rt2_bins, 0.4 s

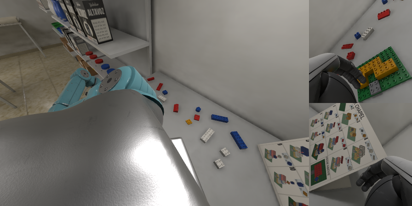R 469 -300 238, 0 0 -100, 96 29 0, 51, tips 15 14 124, 21 80 125, 4 79 125. L -66 593 95, 2 -1 -100, -93 -36 -1, 44, tips 15 -17 124, 23 -77 125, 6 -76 125. Base. Head 78 49. Camera 91 77 584, 14 65 -75, 98 -21 0

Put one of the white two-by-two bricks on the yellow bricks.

0 128 128 128 128 128 128 119 128 128 128 128 128 128 128 128 128 69 158 122 127 130 173 138 128 128 128 128 128 128 128 128 128 128 128 128 128 128
